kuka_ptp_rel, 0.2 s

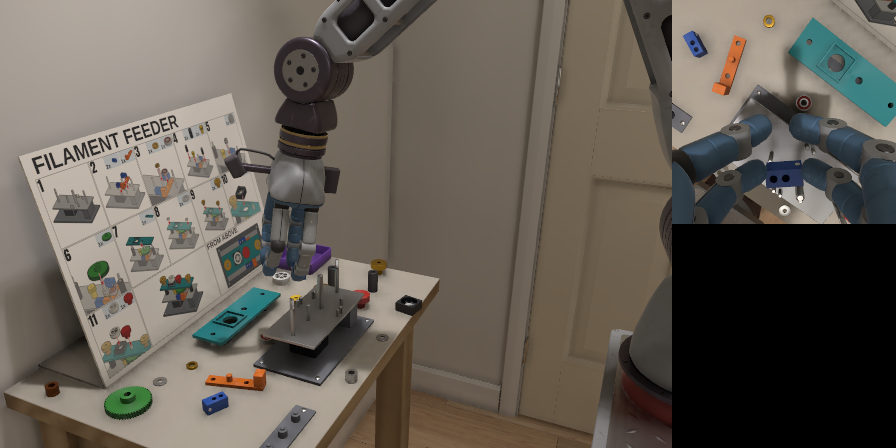R joints -9 18 115 9 38 54, 795 104 132, 15 12 -98, 61 -79 -1, 11, tips 18 -15 145, 18 11 144, -18 20 147, -18 -20 147. Torso joints 383. Base. Camera 396 762 495, 41 -83 -37, -90 -44 -1

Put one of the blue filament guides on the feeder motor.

PTP_REL {A1 0.59, A2 0.61, A3 -0.13, A4 -4.07, A5 -1.58, A6 16.76}
GRIP(0.0)
SET_thumb({thumb_x 0.0, thumb_y 6.7, thumb_z -3.1})
SET_index({index_x 0.0, index_y -9.4, index_z -4.1})
SET_middle({middle_x 0.0, middle_y -9.5, middle_z -4.3})
SET_ring({ring_x 0.0, ring_y 9.4, ring_z -4.3})
